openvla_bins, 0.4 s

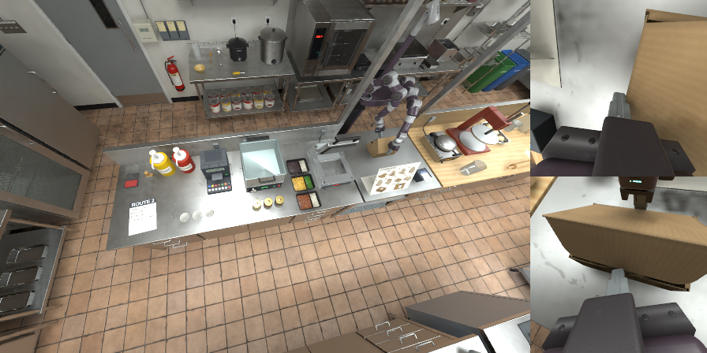R 1231 -418 1882, 38 81 45, -79 54 -31, 0. L 1274 -243 1830, -2 62 79, -22 -77 60, 0. Base. Camera 1540, 6 -43 -90

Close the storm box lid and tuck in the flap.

135 123 80 140 123 138 0 128 128 128 128 128 128 1 128 128 128
